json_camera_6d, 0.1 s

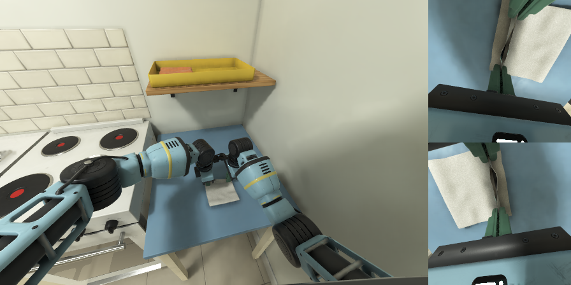R 67 172 675, -15 74 66, -24 -67 70, 2. L -30 186 662, 6 74 67, 22 64 -73, 2. Base. Head -3 40. Camera 1401, 0 -76 -64
{"right": {"position": [0.067, 0.172, 0.675], "rotation": [-0.959, 0.049, -0.278, -0.237, -0.674, 0.699], "gripper": 0.002}, "left": {"position": [-0.030, 0.186, 0.662], "rotation": [0.973, -0.193, 0.123, 0.220, 0.645, -0.732], "gripper": 0.002}, "base": [0.000, 0.000, 0.000], "head": [-0.048, 0.700]}

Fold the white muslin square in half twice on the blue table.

{"right": {"position": [0.067, 0.174, 0.680], "rotation": [-0.960, 0.051, -0.276, -0.238, -0.667, 0.706], "gripper": 0.000}, "left": {"position": [-0.030, 0.188, 0.667], "rotation": [0.973, -0.198, 0.120, 0.220, 0.633, -0.742], "gripper": 0.000}, "base": [0.000, 0.000, 0.000], "head": [-0.047, 0.700]}
